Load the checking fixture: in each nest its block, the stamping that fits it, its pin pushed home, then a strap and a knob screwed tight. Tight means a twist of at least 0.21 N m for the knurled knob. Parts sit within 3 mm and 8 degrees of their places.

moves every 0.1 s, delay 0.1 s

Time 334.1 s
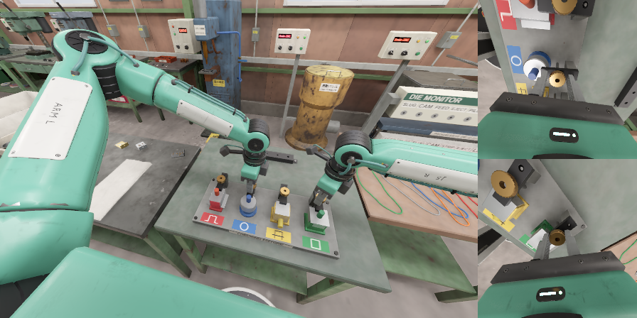C544 R567612322500600500570500571030e645547271 L511611336500600500534500594041e427516338

R499499499500528500500e499497501 L499499499500502500500
R499499499500540500500 L499499499500514500500e501502501
R499499499500549499500 L499499499501527500500
R499499499500553500500 L499499499501540500500
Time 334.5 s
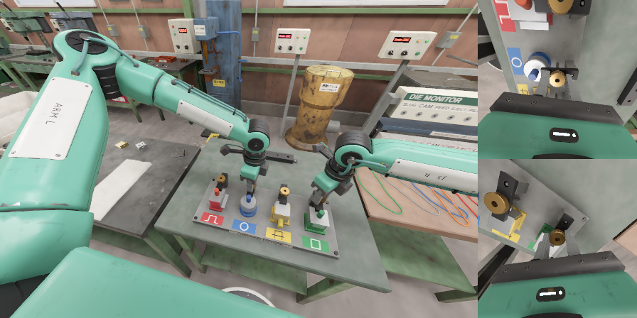C544 R567612322500600500591500541030e645546271 L511611336500600500542500591031e427516338

R499499499499553500500 L499499499500549500495e496512504
R499499499499553500500 L499499499500553500500
R499499499500554500500e499498501 L499499499500554500500e498510503
R499499499500554499500 L499499499500553500500
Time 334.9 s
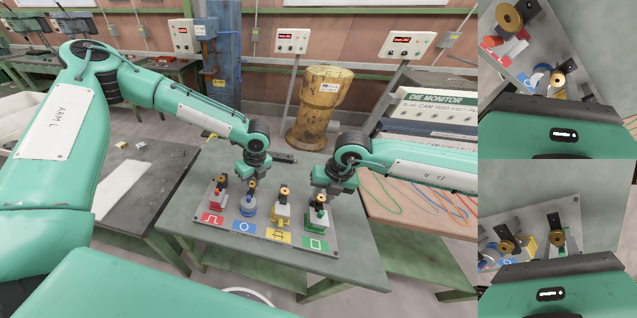C544 R567612322499600500588500453030e644546271 L511611336500600501594500533031e425521339

R499499499500553499500 L499499499500553500500
R499499499500553500500 L499499499500554500500e497511503
R499499499500554500500 L499499499500554500500
R499499499499554500500e498497502 L499499499500553501500e501507502
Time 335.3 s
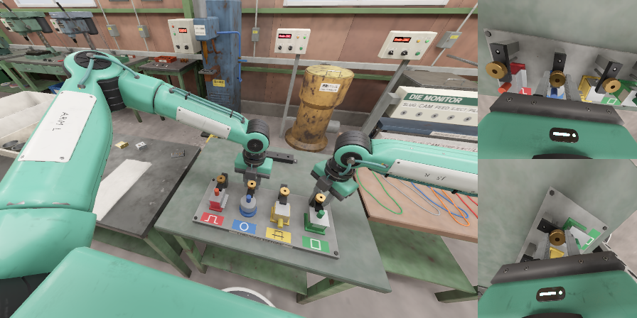C544 R567612322500600500537500407030e645546271 L511611336500600501593500464031e423525340

R499499499499553500500 L499499499500553501500
R499499499500553500500 L499499499500554500500e499508502
R499499499500553500500 L499499499500554500500
R499499500499554500500 L499499499500554500500e499508502
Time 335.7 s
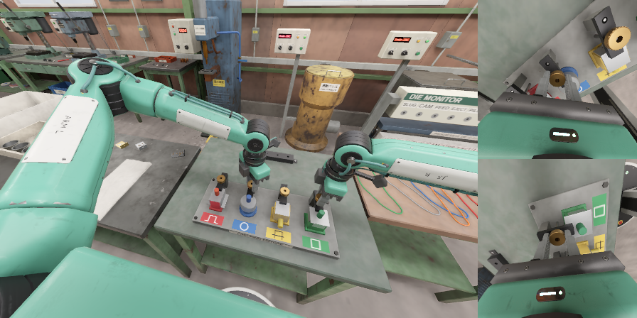C544 R567612322500600500458500409030e644545271 L511611336500600501538501407031e422528341

R499499500499554500500 L499499499500553500500
R499499500500553500500 L499499499500553500500e500506501
R499499500500553500500e499498501 L499499499500554500500
R499499500500554500500 L499499499500554500500
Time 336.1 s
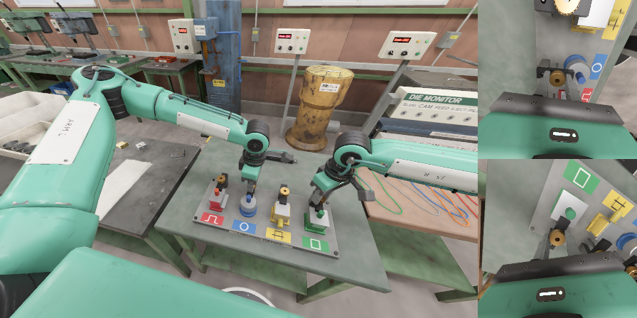C544 R567612322500600500405500468030e644545272 L511611336500600501459501409031e422531342

R499499500500554499500 L499499499500553500500
R499499500500553499500e499499501 L499499499500553500500e500505501
R499499500500553500500 L499499499500554500500
R499499499500554500500 L499499499500554500500
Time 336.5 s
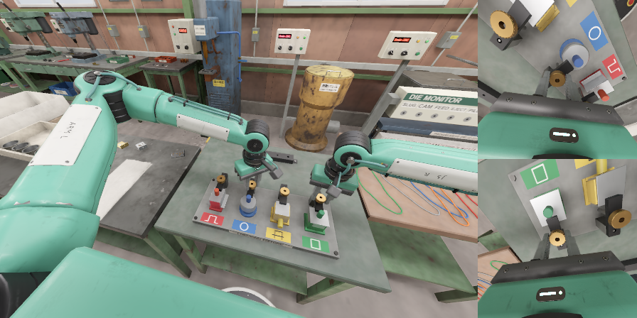C544 R567612322500600500417500555030e644544272 L511611336500600501403500477031e421534342

R499499499500554499500e499498502 L499499499500554500500e501506501
R499499499500553499500 L499499499500553500500
R499499499499552500500 L499499499500553500500e501505501
R499499500499544500500 L499499499500554500500
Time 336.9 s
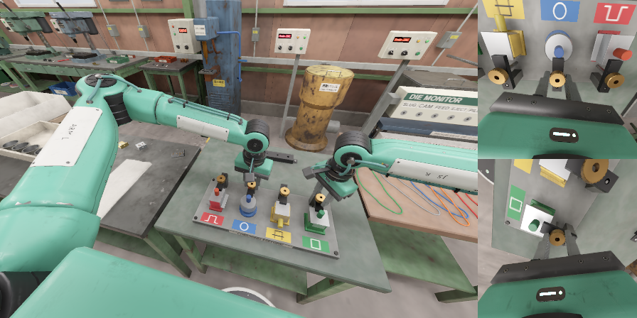C544 R567612322500600500473500596030e644544272 L511611336500600501411500546031e420536343

R499499500500534500510 L499499499500552500500e501505501
R499499500500520500509 L499499499500544500500
R499499499499504500500 L499499499500534500510
R500500498500487500500 L499499499500520500509
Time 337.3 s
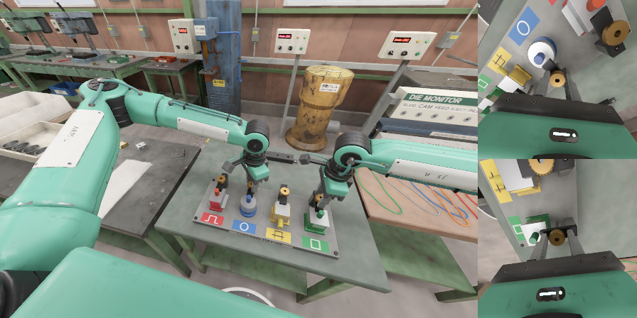C544 R567612322500600500524500597039e644544272 L511612336500600500472500596031e420538343

R500499499500473500500e499499501 L499499499500505500500
R499499499500460500500 L500499499500487500500e501498500
R499499499500451500500 L500499500501472500500
R499499499501447500500 L499499500501460500500e501497500
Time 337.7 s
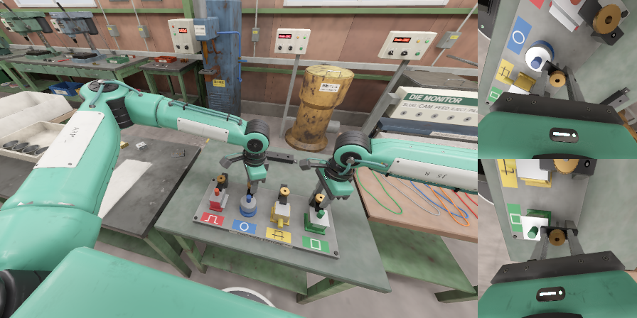C544 R567612322500600500478500597039e644544272 L511611336500600501469499595040e420538343

R500499500501446500500 L499500499500451500500e503495499
R500499499500447500500e498501502 L499500499500447500500
R500499499500447500500 L500499499500447500500
R499499499501446500500 L500498499500447500500
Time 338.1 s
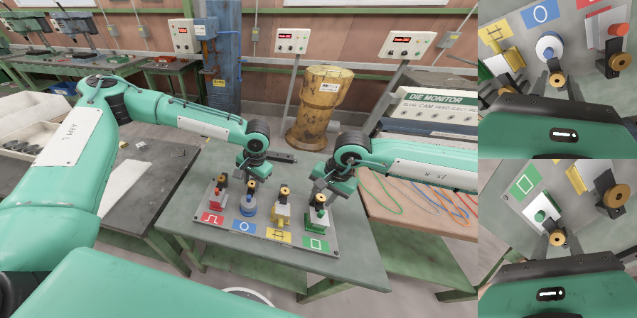C544 R567612322500600500414500551039e644544272 L511611336500600501413499550040e421535343

R499500499500446500500e499501501 L499500499500446500500e501498500
R499499499500447500500 L499499499500446500500
R499499499500447500500 L499499499501447500500e503494499
R499499499500447500500 L499500499501447500500
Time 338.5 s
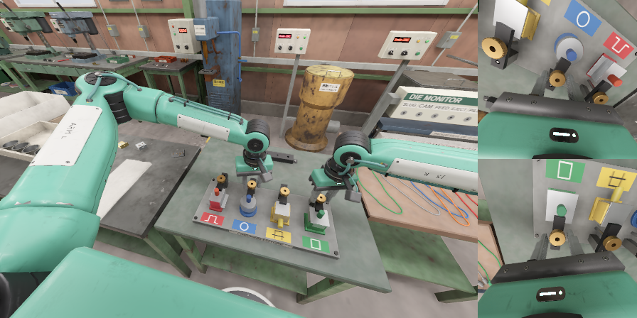C544 R567612322500600500404500473039e644545272 L511611336500600500404500472040e421533342

R499499499500446501500e499500501 L500499499500447500500
R499499499500446501500 L499499499500446500500
R500499500501447500500 L499499499500446500500e503493499
R500499499501447500500 L499499499500447500500
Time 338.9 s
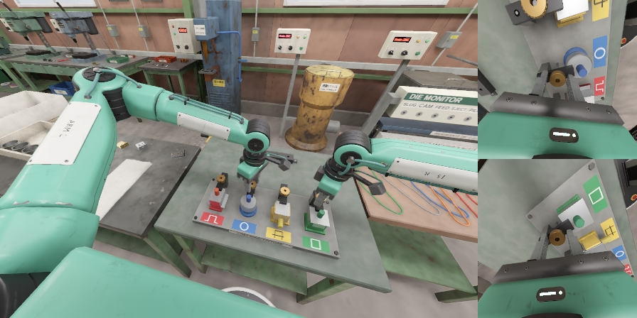C544 R567612322500600500454500411039e644545272 L511611336500600501455500411040e422530342

R499499499500447500500 L500499499500447500500
R499499499500447500500e499500501 L499500499500447500500e503494499
R499499499500446500500 L499499500501446500500
R500499499500446500500 L499499499501446500500
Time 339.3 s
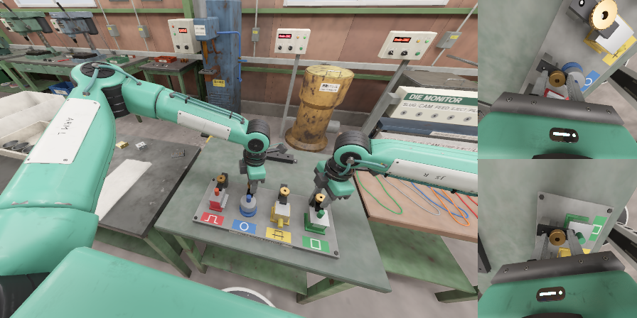C544 R567612322500600500532500405039e644546272 L511611336499600501533501406040e423528341

R500499499500447500500e500501501 L500499499500447499500e501495499
R499499499500447500500 L500499499500447499500
R499499499500446500500 L499499499500447500500e504492498
R499500499500446500500 L499500499500447500500
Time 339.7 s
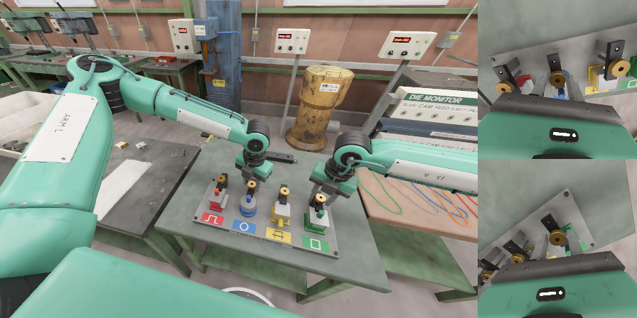C544 R567612322500600500586500449039e644546272 L511611337500600501587500450040e423526341

R500499500500447500500e500501501 L499499499500446500500
R499499500500447500500 L499499499500446500500
R499499499500448500500e499499501 L499499499500447500500e505491497
R499499499500455500500 L499499499500447500500
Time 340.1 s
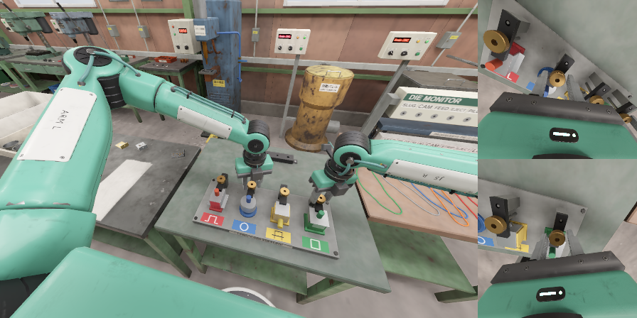C544 R567613322500600500593500537039e644547272 L511612336500600500593500538040e425521339

R500499499501466500487 L500499499501448500500
R500499499500481500500 L500499499501455500500e505492498
R500499499500494500500 L499499499500466500500
L499499499500481500500
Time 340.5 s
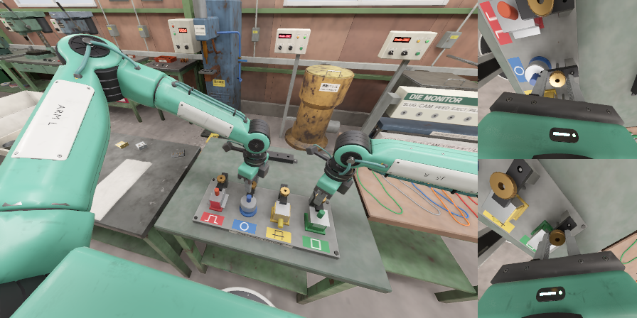C544 R567612322500600500570500571031e645547272 L511611336500600501550500586040e427517338

hold
hold
hold
R500499499500514500500
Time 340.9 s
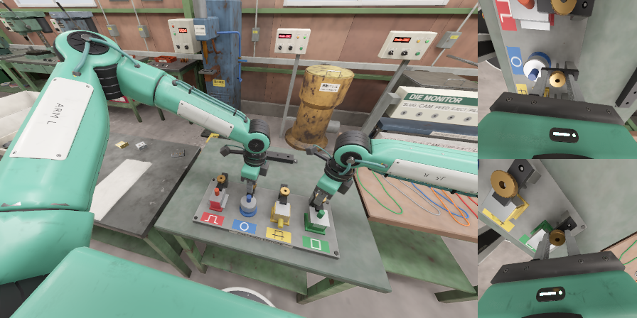C544 R567612322500600500570500572030e645547272 L511611336499600501535500594040e427516338

R500499499500529500500 L500499499500500500486
R500499499500540500500e499498501
R500499499500549500500 L499500499500502500500
R500499499500553500500 L499500499500513500500
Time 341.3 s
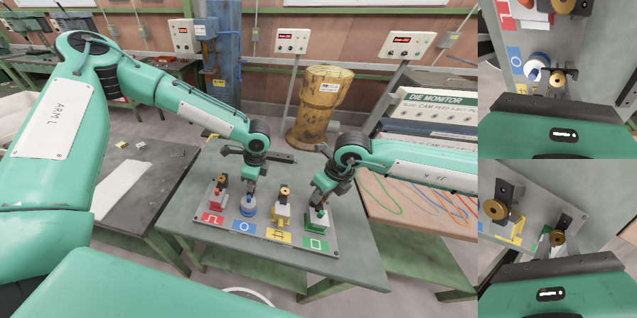C544 R567612322500600500595500532030e645547271 L511611336499600501535500593031e427517338

R500499499500553500500e499500501 L499500499500527500500
R499499499499553500500 L500500499500540500500e497509503
R499499499499554500500 L500500499500549500500
R499499499500554500500e499499502 L500500499500553500500e497510503
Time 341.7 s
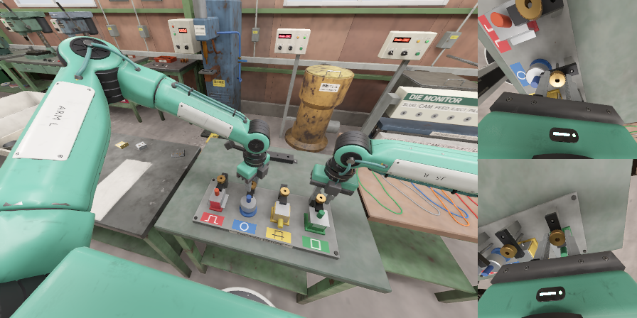C544 R567612322500600500583500444030e645547271 L511611337499600501580500560031e426520339

R499499499500553499500 L499500499499554500500
R499499499500553499500 L499500499499554500500
R499500499500553500500e499499502 L499500499499553500500e498510503
R499500499500554500500 L499500499500553500500
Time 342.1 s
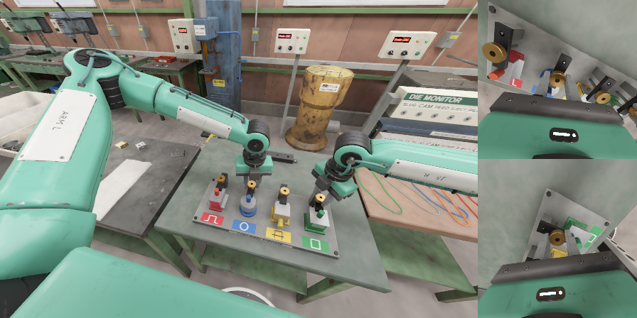C544 R567612322500600500518500402030e645546271 L511611336500600501599500483031e424524340

R499500499499554500500 L499500499500553500500
R499500500499553500500e499499502 L499500499500554500500e498509502
R499499500500553500500 L499500499500554500500
R499499500500554500500 L499500499500553500500
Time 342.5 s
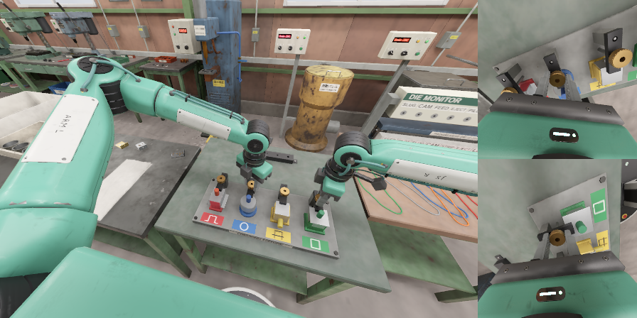C544 R567612322500600500441500419030e644545272 L511612337500600501555501417031e423528341

R499499500500554500500 L499500499500553500500e498508502
R499499500500553500500 L499500499500554500500
R499499500500553500500e498498502 L499500499500554501500e500507502
R499499500500554500500 L499500499500553501500
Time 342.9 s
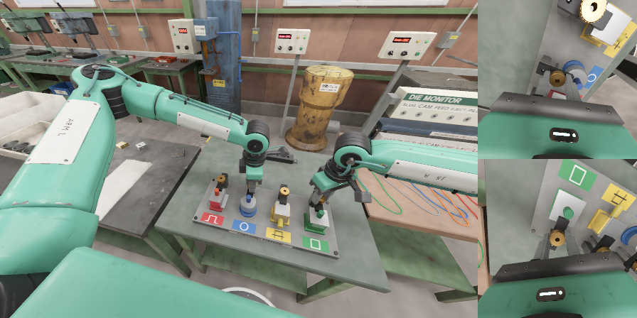C544 R567612322500600500401500487030e644545272 L511612337500600501478501403031e422531342

R499499500500554500500 L499500499500553500500e499506501
R499500500499553500500 L499500499500554500500
R500500500499553500500e498498502 L499500499500554500500e499506501
R500500500500554499500 L499500500500554500500
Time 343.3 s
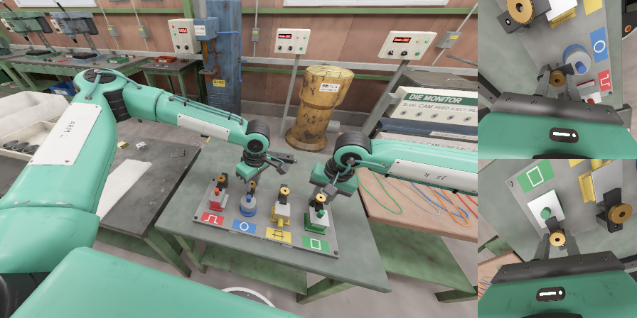C544 R567612322499600500417500555030e644545272 L511612336500600501419501441031e422533342

R500500500500554499500 L499500500500553500500
R500500500500554499500 L499500500500553500500e500505501
R500500500500552499500 L499500500500554501500
R500500500499544500500 L499500500500554501500
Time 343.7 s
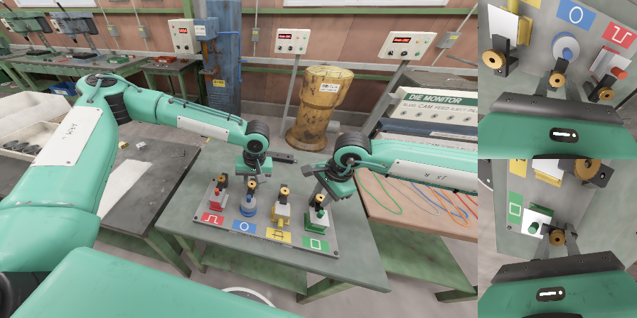C544 R567613322500600500492500600030e644545272 L511612337500600501404500528031e421536343

R500500500499534500510e498498501 L499500500500553500500e500506501
R500499499500520500509 L499500500500553500500
R499499499500504500500 L499500500500552500500e500505501
R499499500500487500500 L500500500500545500500
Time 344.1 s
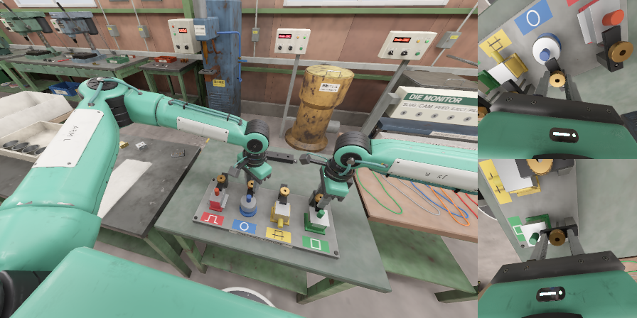C544 R567613322499600500523500597039e644544272 L511612336500600501453499588031e420538343

R499499500500473500500 L500500500500534500510
R499499499500460500500 L500500499500519500509
R500499499500451500500 L500499499500504500500
R500499499501447500500e499501501 L499499499500487500500e502496499
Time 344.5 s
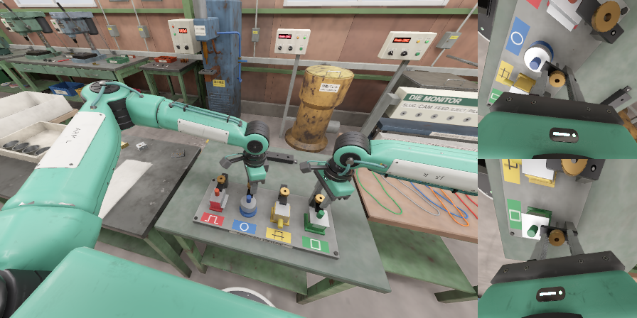C544 R567613322500600500468500595039e644545272 L511612336500600501482499598040e420539343

R499499498501446500500 L499499499500472500500
R499499498500446500500 L499498499500459500500
R500499499500447500500e498500502 L499499499500450500500e502498500
R499500500500447500500 L500500499500446500500
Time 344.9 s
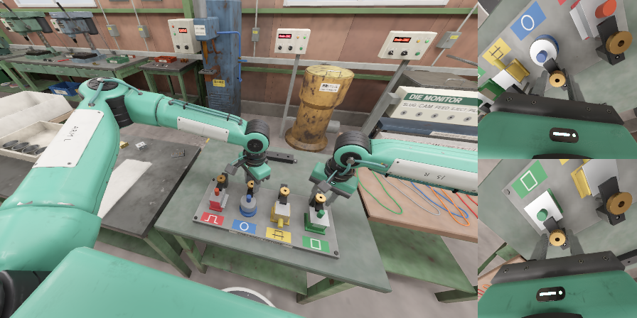C544 R567612322500600500414500551039e644545272 L511611336500600501439500580040e420537343

R499499499501447500500 L500499499500445500500e502496500
R500499499501447500500 L499499499500444500500
R500499499500446500500 L499499499501445500500e502494499
R499500499500446500500e498501502 L499500499501445500500
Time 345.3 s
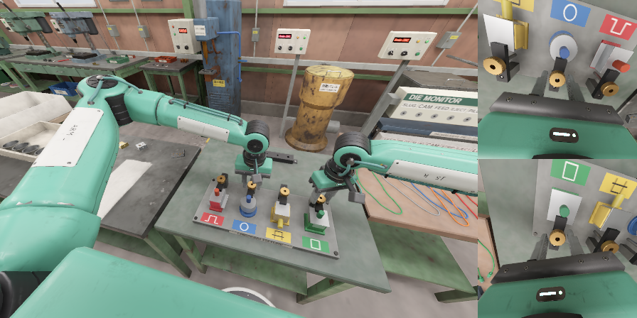C544 R567612322500600500407500463039e644546272 L511612336500600501400500498040e421535343

R499499499500447501500 L500499499500445500500
R499498499500447501500 L500499499500445500500e502496500
R499499500500447500500 L499499500500445500500
R499500500501446500500e499500502 L499499499500445500500e503493499
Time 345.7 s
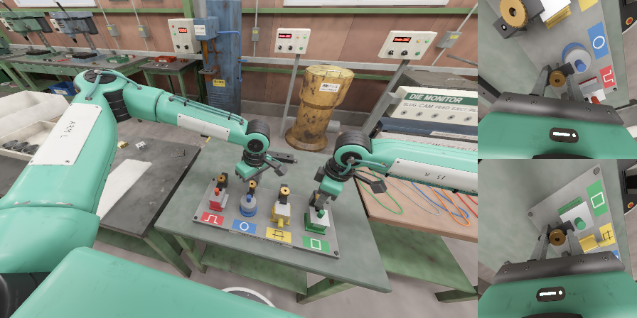C544 R567612322500600500453499412039e644546271 L511612336500600501427500432040e421533342

R499500499501446500500 L499500499500445500500
R500498499500447500500 L499499499500445500500
R500499499500447500500 L499499499500445500500e502495499
R499499499500446500500e500501501 L499499500500445500500
